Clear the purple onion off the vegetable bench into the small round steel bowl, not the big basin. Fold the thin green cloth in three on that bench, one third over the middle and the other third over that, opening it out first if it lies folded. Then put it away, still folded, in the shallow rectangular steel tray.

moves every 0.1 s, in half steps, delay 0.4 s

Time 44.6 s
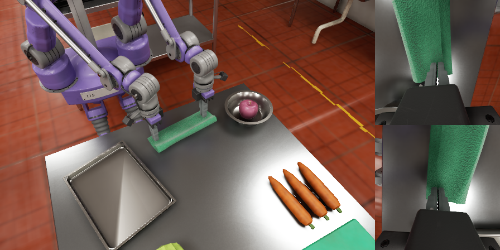C550 R462693396500600500558500419001e390576440 L507693424500600500446500584002e454568480

R549480472512506494500 L509480452516498489500
R540490477511504496500 L509492462512500491500
R521496489 L505496481
L501498496501500498500
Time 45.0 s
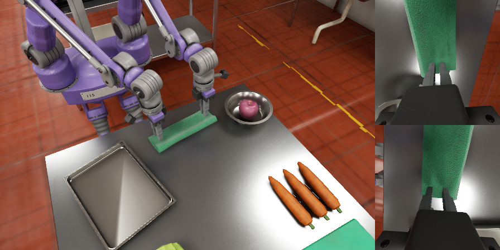C550 R469686393502600505556503417033e391577438 L508686418505600507445497584022e453569479

hold
hold
R500516500 L500514500500498500500
R502530501 L500528500
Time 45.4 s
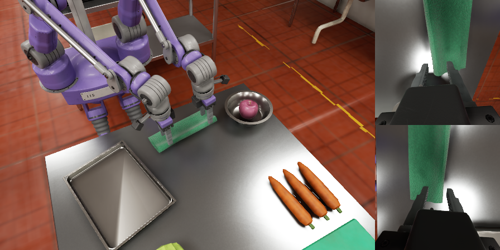C550 R474685389504599510555506417036e394580436 L510685413508599513445494583036e454570475

R500534500500498500500 L500534500
R500532500 L500532500
R499528502 L500528500
R499522502 L500524500
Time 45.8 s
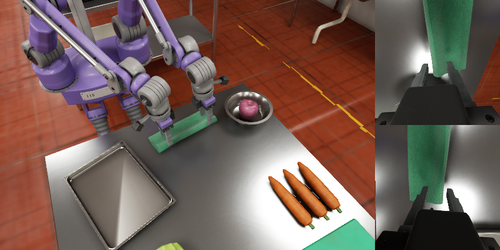C550 R474687389504599510555506417036e395581435 L510687413509599513444494583036e454571475

R500512500
R500506500500500500493 L499508502500498500493
R499506502 L500508503
R498506503500500500486 L499508504500500500486
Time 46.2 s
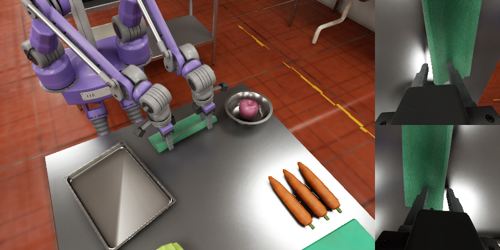C550 R474694390504599510556506417036e397583434 L510694413509599513444494583036e456573471

R498506503 L496508505
R499508504500500500490 L498508503500500500490
R499508504 L498508506
R496508505500500500492 L498510506500500500492
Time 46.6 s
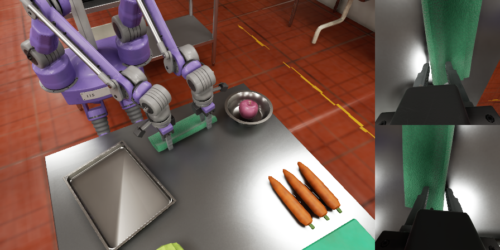C550 R473694390504599510556506417026e397583434 L509694413508599513444494582024e457574471

R496508505 L498508506
R498512506500500500494 L498508506500500500495
R498510506498500499494 L498508506500500500495
R496514505498500499495 L498508506
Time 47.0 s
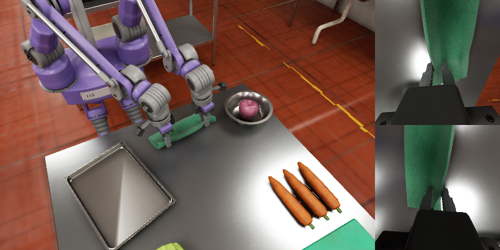C550 R473693391504599510556506417013e397583434 L508694414508599513444494583010e456573472

R498514503500500500495
R500512500500500500495
L502508501500500500490
R500508500 L502504501
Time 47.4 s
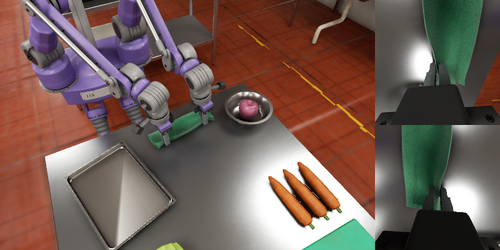C550 R472693392504599510556506417010e396582435 L508694415508599513444494583005e456572472

R500492500 L502486501
R500476500 L503470500
R500480500 L502474501
hold
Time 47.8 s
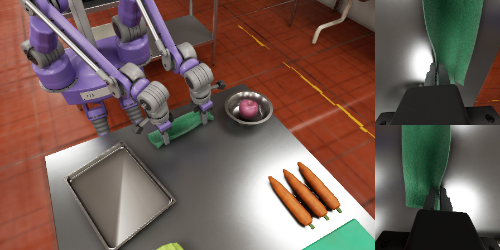C550 R472693392504599510556506417007e396581435 L507694416508599513444494583003e456572473

hold
hold
R498482503502502501500 L499484502
R492462507503502502500 L495464504500502500500
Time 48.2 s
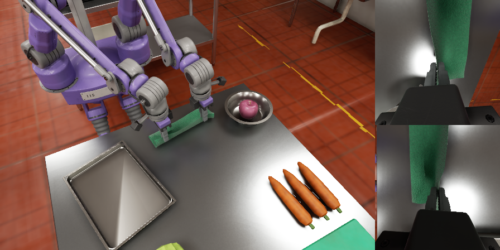C550 R472689392504599510556506417003e394580436 L508689416508599513444494583003e454571475

R487444510505504504500 L492446504500506500500
R484436508505508504500 L488436499501508498500
R476440499508516503500 L485438481503516500500
R467448490512524504500 L481446458504526498500
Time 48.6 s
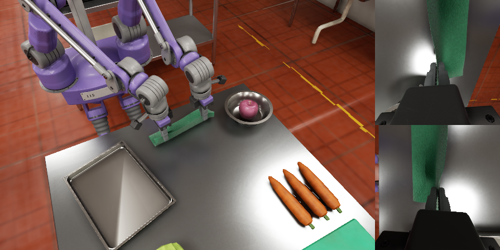C550 R472687393504599511555507417003e394579437 L508687416508599513444494583003e453570476

R461462478516534505500 L478462430505536496500
R456474472516542505500 L476474409505542496500
R456482469516544505500 L472482401504546498500
R456486469516544505500 L467488402502548497500
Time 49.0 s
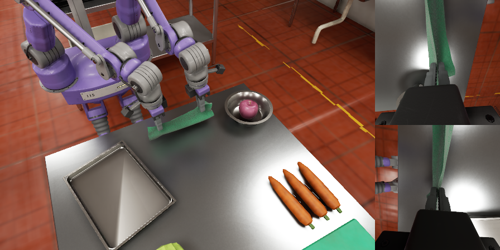C550 R466672393502599517544514411003e387574439 L504672412510599514455492589003e448566481

R456490472518546503500 L463492404502548494500
R458494476517548500500 L457494405502548494500
R460498477514548498500 L453498407501548496500
R463500477514546498500 L451502410501548496500
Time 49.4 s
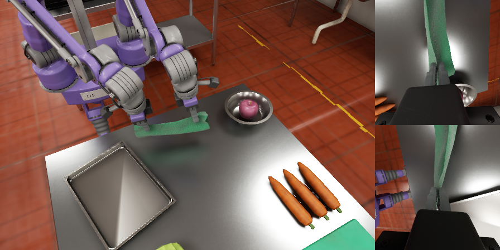C550 R458668387505596526517525405003e383573438 L499668394516598513483490598003e448569475

R467502477514544498500 L450504414501546496500
R470504477512544497500 L449504419501544496500
R474506478509542494500 L446504422499544494500
R476506479509540494500 L447506424498542496500
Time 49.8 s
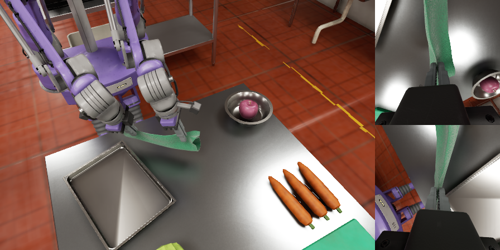C550 R449666382517593534483536408003e378572436 L489667373524597507519488598003e447575465

R479508479508540496500 L447508427498540496500
R480512477508538496500 L449512431498538496500
R478522476506526495500 L458520446500526497500
R475530476504510495500 L466530462500512497500
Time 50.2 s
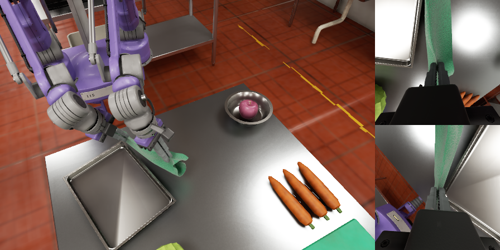C550 R442667376533588534454546424003e372570436 L476668353529596498553486584003e443582454

R472536474502502497500 L471536468
R471538473504500498500 L470540470
R467538467504500498500 L467538467
R462534464505500496500 L464534465
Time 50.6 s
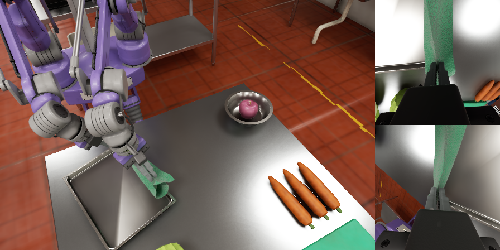C550 R437671372542586530442551437003e370570435 L467671342530595492567484572003e440587448

R461534463 L462534464
R464534465502498497500 L464534465501500498500
R469534469 L469534469
R469532471501500498500 L472532471
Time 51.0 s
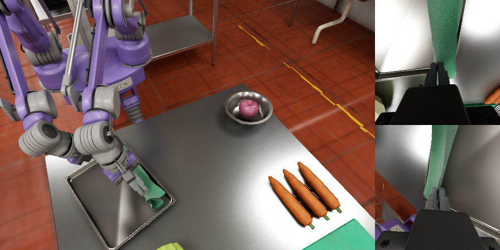C550 R431679365544584532442554439003e371574427 L460679335531595492568484572003e437594442

R474528475 L477528475
R480522483 L480520480
R489512492 L490512490
L497504498
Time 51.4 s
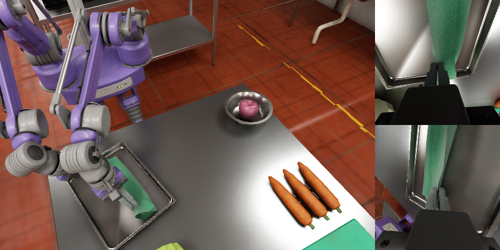C550 R423687358546582534444557439003e370580419 L452687327532595492567483572003e434605435

R500500500
hold
hold
hold
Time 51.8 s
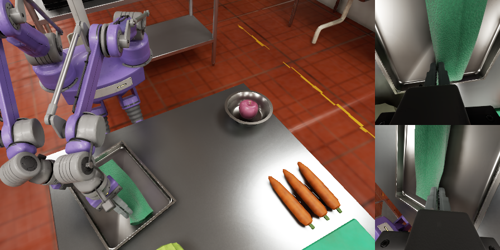C550 R419690354547582534444557440003e369584415 L449690324532595492567483572003e432613431

R502498501500500500506 L498500496500500500510
R502496501500500500514 L495502494500500500524
R502496501 L492502491
R502496501500500500520 L492500491500500500528
R503496502 L492500491
R503496502 L492500494
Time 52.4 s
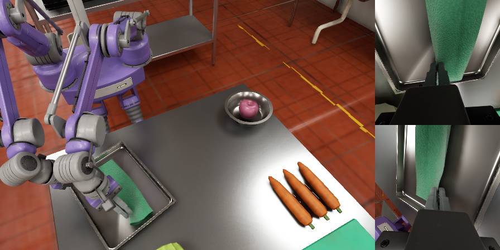C550 R419690355546582534444557440003e369583415 L448690323532595492567483572005e431614431

L495498496
R498496499 L498498499
R489488492 L500484500
R479476484 L500468500
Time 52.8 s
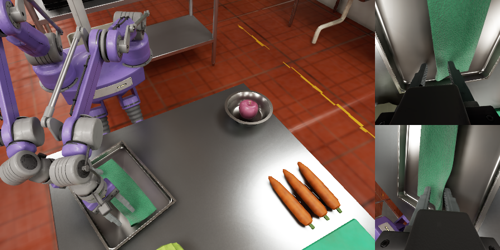C550 R420689355546582534444557440026e369583415 L447690322532595492567483572040e431617430

R476460479 L498452503
R479448479 L496444505
R485450484 L498448506
R492462491 L498462506
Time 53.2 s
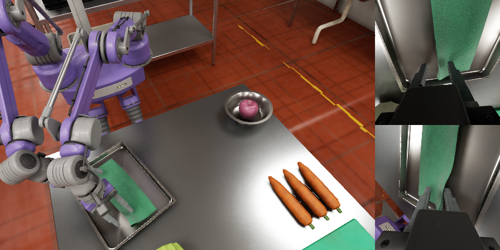C550 R418687354546582534444557440026e368582416 L446688321532595492567483572040e430617430

R498478496 L498480503
hold
hold
hold
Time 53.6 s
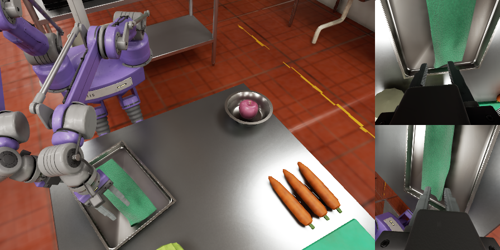C550 R415678350546582534444557439026e366580418 L446678322532595492567483572040e430614431

R511506508491502508506 L508506506499502504503
R524514518480504517517 L519512515499502512510
R538522529467506527500 L531516526497504518500
R548526536458508536511 L537522531496506522506
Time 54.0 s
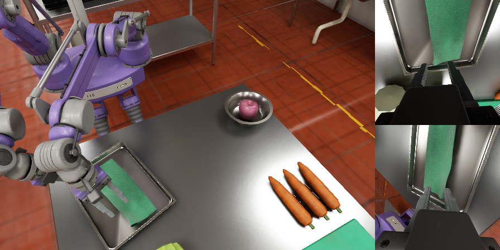C550 R414675349546582534444557440026e366580419 L445675323532595492567483572040e430612431

R550526540454510538500 L539524532496506522500
R546524535455510536504 L537524528496504522500
R533524525465506526500 L527528521497504518500
R522530514478504516500 L518534513500504510500
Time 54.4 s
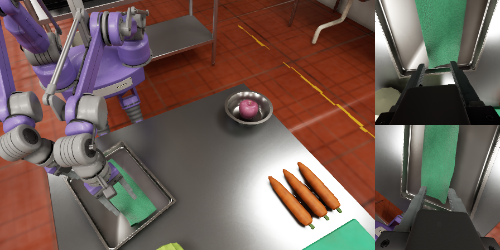C550 R422679355530595512433530432054e369572431 L451679327520597490571493570056e436602437

R508536506490502507500 L506538505
R502538501 L500538500499500502503
R500534500 L500532500
R500524500 L502524501
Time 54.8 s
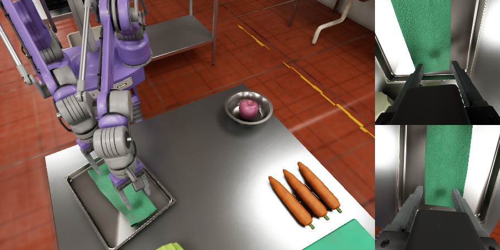C550 R429684361511599487427499432058e372569439 L457684332508599487573503568056e441597440

R500512500 L500514500
R500504500
hold
hold
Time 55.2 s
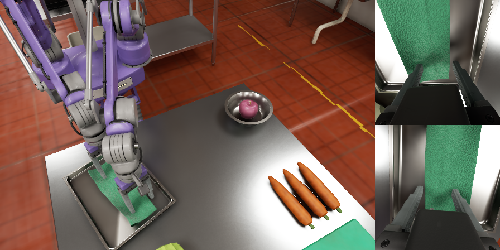C550 R430692361509598484426496433058e375571436 L458692332506599486574505568059e442599439

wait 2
R500502500503500500497 L502502501503500500495
R502502501503500500491 L503502502503500500490
R503502502 L503502502500500500500
R506502505500500500488 L505502504500500500490
